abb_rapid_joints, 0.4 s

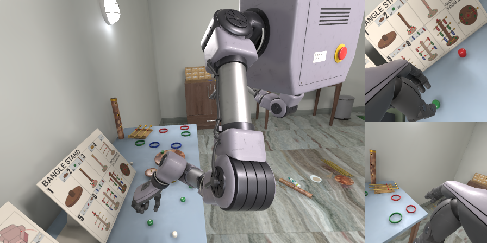R joints 21 3 93 25 -61 4, 639 -201 1012, 23 42 -88, 97 0 26, 96, tips 15 -12 123, 26 105 124, 5 106 125, -16 106 122, -40 102 103. L joints -44 22 111 -24 -56 88, 199 447 826, 1 0 -100, -53 -85 0, 32, tips 15 -23 124, 23 -71 125, 5 -71 126, -11 -40 66, -27 -38 59. Torso joints 564. Base. Camera -384 574 1380, 83 -42 -36, -47 -88 -7
T_ROB_R: MoveAbsJ [20.7,2.6,93.1,25.2,-61.0,4.1], vmax, fine, tool0;
T_ROB_R: g_MoveTo 96.0;
T_ROB_R: Set_thumb [15.0,-12.1,123.1];
T_ROB_R: Set_index [25.9,105.5,124.4];
T_ROB_R: Set_middle [5.0,106.4,125.3];
T_ROB_R: Set_ring [-16.1,106.2,121.7];
T_ROB_R: Set_little [-39.7,102.0,103.2];
T_ROB_L: MoveAbsJ [-44.4,22.4,111.1,-24.1,-56.5,87.7], vmax, fine, tool0;
T_ROB_L: g_MoveTo 32.2;
T_ROB_L: Set_thumb [14.8,-23.3,124.2];
T_ROB_L: Set_index [22.6,-70.5,125.5];
T_ROB_L: Set_middle [5.0,-70.6,125.7];
T_ROB_L: Set_ring [-11.3,-39.8,66.0];
T_ROB_L: Set_little [-27.1,-37.8,59.4];
Set_torso [563.7];
Set_base [0.0,0.0,0.0];

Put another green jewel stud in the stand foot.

T_ROB_R: MoveAbsJ [20.7,2.5,93.1,25.1,-61.0,4.1], vmax, fine, tool0;
T_ROB_R: Set_thumb [15.0,-12.0,123.1];
T_ROB_R: Set_index [25.9,105.4,124.4];
T_ROB_R: Set_middle [5.0,106.3,125.3];
T_ROB_R: Set_ring [-16.1,106.2,121.8];
T_ROB_L: MoveAbsJ [-45.2,23.0,110.9,-24.3,-57.3,89.9], vmax, fine, tool0;
T_ROB_L: g_MoveTo 32.5;
T_ROB_L: Set_thumb [14.8,-23.1,124.3];
T_ROB_L: Set_index [22.4,-70.3,125.5];
T_ROB_L: Set_middle [5.0,-69.9,125.6];
T_ROB_L: Set_ring [-11.4,-40.2,65.6];
T_ROB_L: Set_little [-27.4,-37.7,58.7];
